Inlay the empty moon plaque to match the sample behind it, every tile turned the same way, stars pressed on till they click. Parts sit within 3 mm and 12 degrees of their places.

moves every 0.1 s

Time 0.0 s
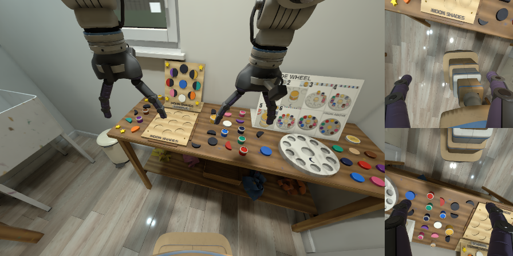C544 R535559319500600500400500501126t500426646i500574647e572485276 L461553319500600500600500499126t500575646i500426647e425481273

R500499499 L500499499
R500497499 L500497498
R500491498e500499507 L500491498e502493501
R500483498e502494511 L500483498e501485502
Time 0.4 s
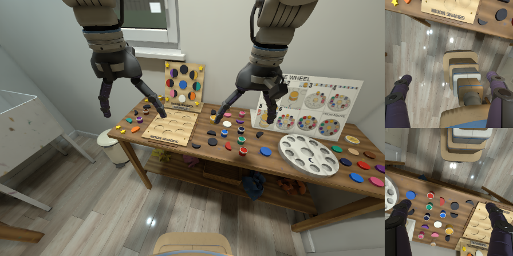C544 R535558320500600500400500501126t500426646i500574647e572486277 L461552319500600500600500499126t500575646i500426647e426482273

R500476499e500489511 L500476499e503480502
R500473498e497486507 L500473499e505479499
R500474498e496484504 L500474499e505479499
R500476498e496482502 L500476498e504480500
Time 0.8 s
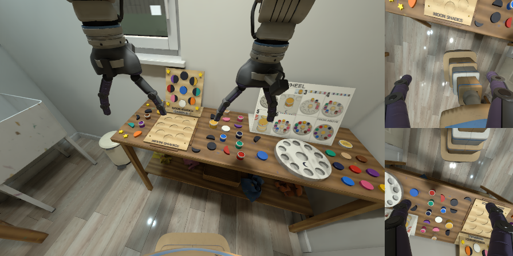C544 R535557320500600500400500501126t500426646i500574647e572489280 L461551320500600500600500499126t500575646i500426647e427482273

R500479499e497482501 L500479498e502482502
R500479499e497481501 L500479499e502481502
R500480499e498481501 L500480499e502481502
R500479498e498480500 L500479498e502481502
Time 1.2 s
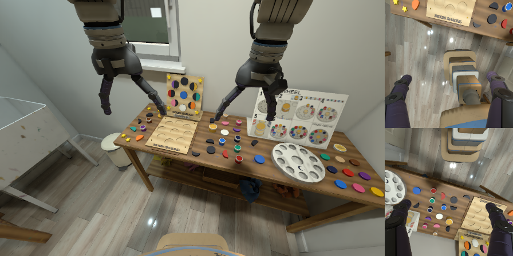C544 R535557321500600500400500501126t500426646i500574647e572490281 L461551320500600500600500499126t500575646i500426647e427482273

R500480498e499481501 L500480498e501481502
R500484498e501483503 L500484499e499482504
R500492499e501491504 L500492499e499490505
R500497499e499498502 Le501498503
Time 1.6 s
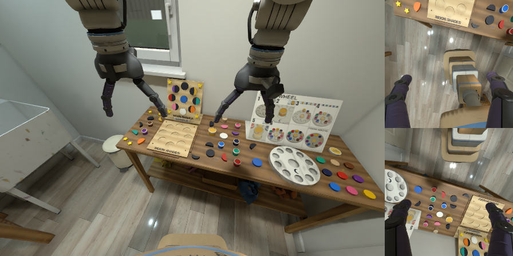C544 R535559321500600500400500501126t500426646i500574647e573490282 L461553321500600500600500499126t500575646i500426647e426482275

hold
hold
hold
hold
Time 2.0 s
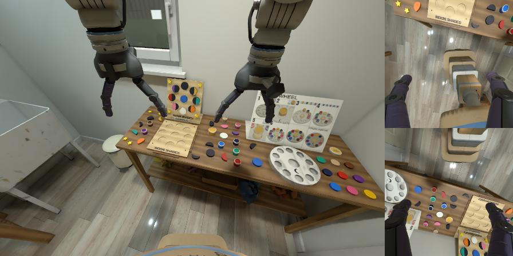C544 R535559321500600500400500501126t500426646i500574647e573489282 L461553321500600500600500499126t500575646i500426647e426482274

B502501498
B506502493
B512504486
L500499500 B518506479
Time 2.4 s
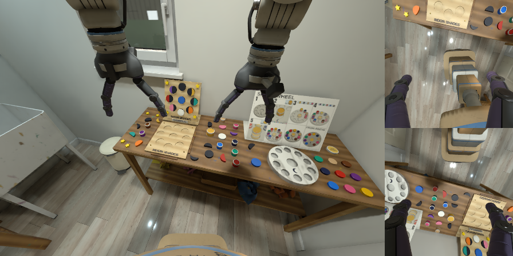C544 R535559322500600500400500501126t500426646i500574647e572490283 L461553321500600500600500499126t500575646i500426647e426482276

B523507473
B527508468
B532510462
B536511458
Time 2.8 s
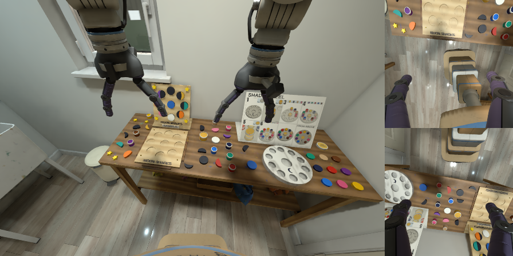C544 R535559322500600500400500501126t500426646i500574647e572490282 L461553321500600500600500499126t500575646i500426647e426482272

B540512454
B541512452
B543512451
B544513450
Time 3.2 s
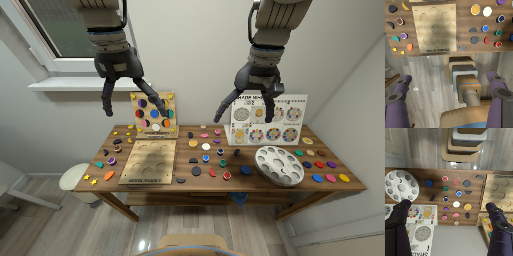C544 R535559322500600500400500501126t500426646i500574647e573489282 L461553321500600500600500499126t500575646i500426647e427482275

B542513451
B542512451
B541512453
B537511457
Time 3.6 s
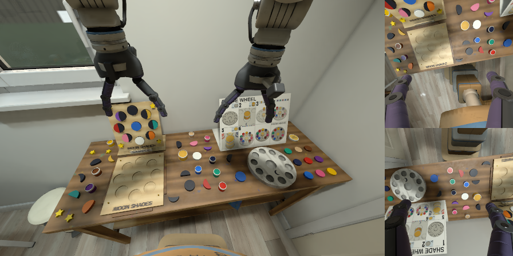C544 R535559321500600500400500501126t500426646i500574647e572489281 L461553321500600500600500499126t500575646i500426647e426482271

B534510460
B530509465
B525508471
B521506476
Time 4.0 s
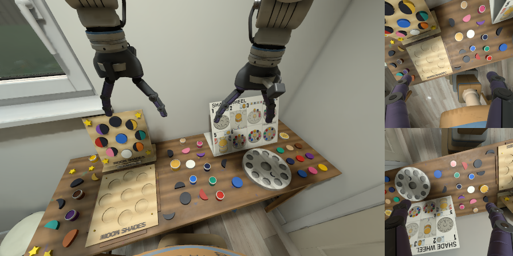C544 R535559321500600500400500501126t500426646i500574647e573489281 L461553320500600500600500499126t500575646i500426647e426482272

B515505482
B509503490
hold
hold
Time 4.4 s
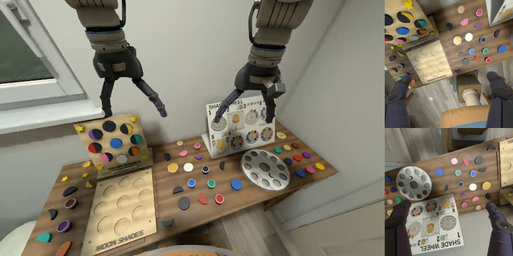C544 R535559321500600500400500501126t500426646i500574647e573489281 L461553320500600500600500499126t500575646i500426647e426481273

Lt500499500i500501500
L501504498500498500500t500488500i500512500
L503511498500496500500
L506521495500493500500t500489500i500511500
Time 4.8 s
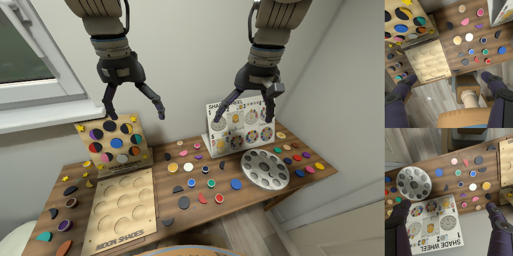C544 R535559321500600500400500501126t500426646i500574647e572489282 L462556320500600500600500503110t500563646i500437647e425483276

L508531491500489500500t500493500i500511500
L510538489500486500500t500494500i500511500
L512543487500484500500t500495500i500511500
L513544487501483499500t500495500i500511500
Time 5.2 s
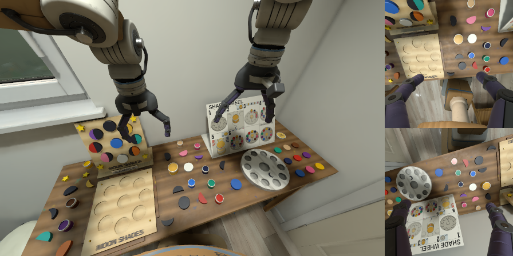C544 R535559321500600500400500501126t500426646i500574647e573489282 L467574316499600500597501525090t500556646i500450647e422491284

L514546486501482499500t500493500i500511500
L514545486500481499500t500492500i500511500
L514545486500480500500t500492500i500504500
L515544485500480500500t500492500i500505500
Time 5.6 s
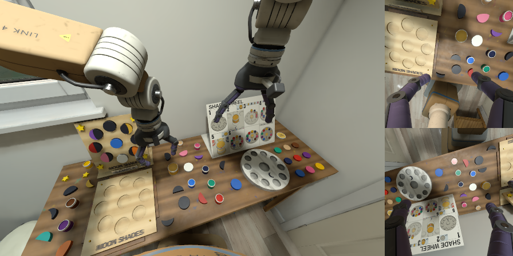C544 R535559321500600500400500501126t500426646i500574647e573489282 L473595310499600500586501552070t500546646i500460647e424502294

L516545484501479499500t500492500e516528516
L516544484501478499500t500492500
L517544484500477500500t500495499i500513498
L516543484500477500500i500501500
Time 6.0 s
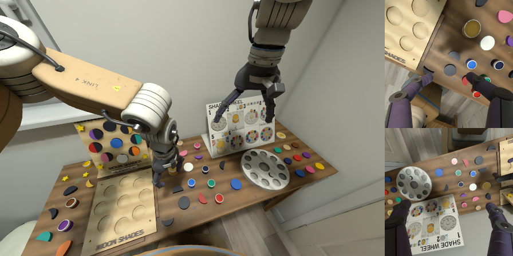C544 R535559321500600500400500501126t500426646i500574647e572489282 L480615304499600499564501577054t500538646i500467646e432516300

L517543484501477499500t500499500
L517544483501477499500
L516542484501478500500
L514539486501480500500
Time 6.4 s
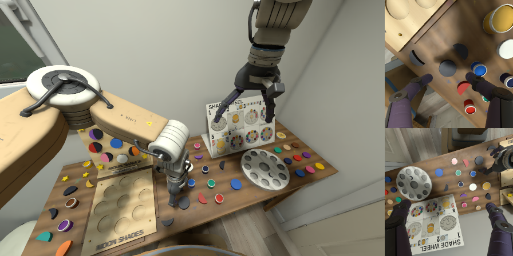C544 R535559321500600500400500501126t500426646i500574647e572489281 L487634297499600500534500594057t500537646i500464647e442533303

L511534489501485500500
L506524493500491499500
L501513497
L499505498
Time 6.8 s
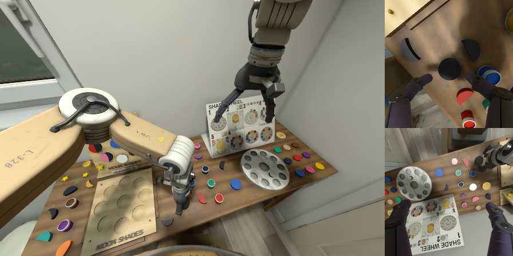C544 R535559321500600500400500501126t500426646i500574647e572489282 L490644295500600499523501597057t500537646i500463647e447543302

L499501499501500500500
hold
hold
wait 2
L499498499
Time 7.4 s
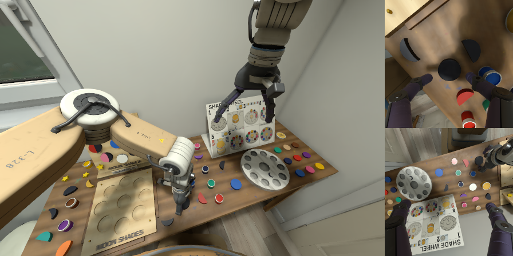C544 R535559321500600500400500501126t500426646i500574647e572489282 L490644295500600500523500597057t500537646i500463647e447543302

L499497499
hold
hold
hold
L500508499
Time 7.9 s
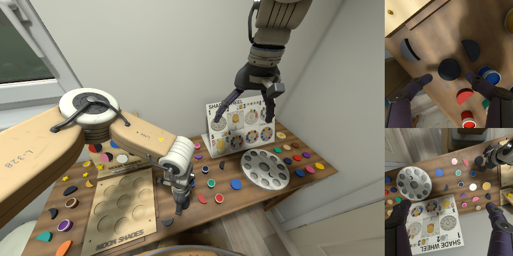C544 R535559321500600500400500501126t500426646i500574647e572489282 L489644295500600500523500597057t500537646i500463647e447543302

L501517499
L501518499
L500513499t500494500i500506500
L499506499t500498500i500503500
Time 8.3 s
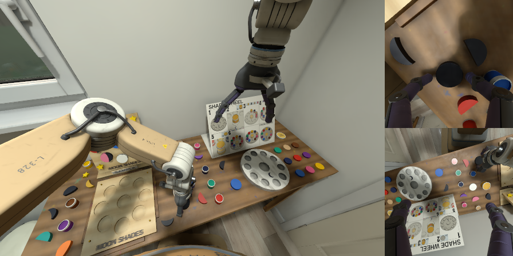C544 R535559321500600500400500501126t500426646i500574647e572489282 L490651295499600500523500597055t500536646i500464647e448548302

Lt500494499i500509498
L500499499t500495500i500506500
Lt500495500i500505500
Lt500499500i500502500
Lt500496499i500507498
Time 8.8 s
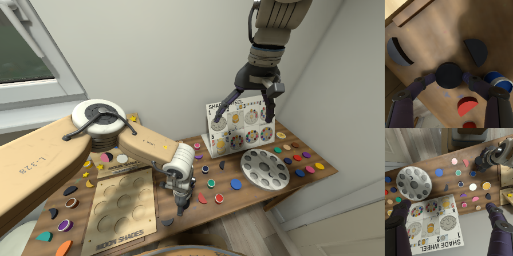C544 R535559321500600500400500501126t500426646i500574647e572489282 L490652295500600500523500597044t500531646i500471646e448549302

Lt500493498i500512497
Lt500491498i500513497
Lt500490498i500514497
L499499499
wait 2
L499494499
L497489499500499500500
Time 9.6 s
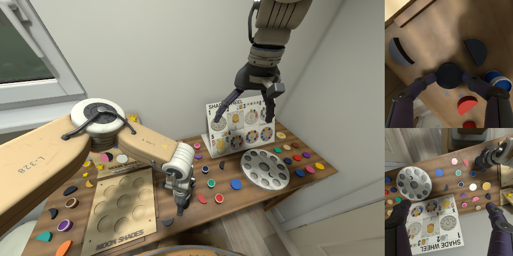C544 R535559321500600500400500501126t500426646i500574647e572489282 L490650295500600500523500597043t500530646i500471646e448548302

L488483503500492500500
L474479507500484500500
L458482511500474500500
L446490515500467500500
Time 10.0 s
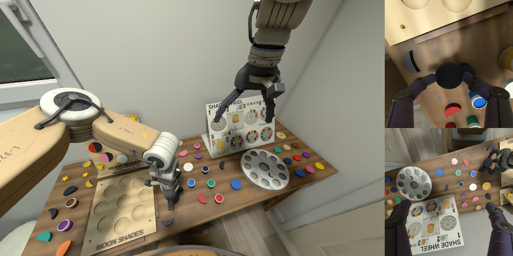C544 R535559321500600500400500501126t500426646i500574647e572489282 L479644298500600500500500600043t500530646i500471646e436544304

L441495517500463500500
L442498516499463500500
L442499516499463500500
L440499517500462500500
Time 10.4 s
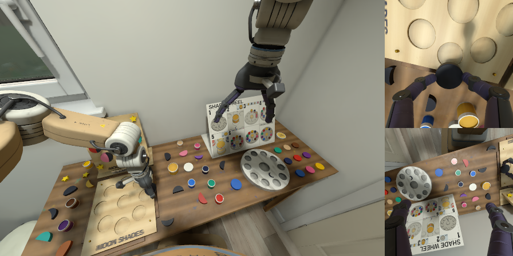C544 R535559321500600500400500501126t500426646i500574647e573489281 L450643307501600500440501580043t500530646i500471646e409543302

L442499517500463501500e453498482
L443499516500464501500e458496480
L448498515500467501500e466496481
L456498512500472501500
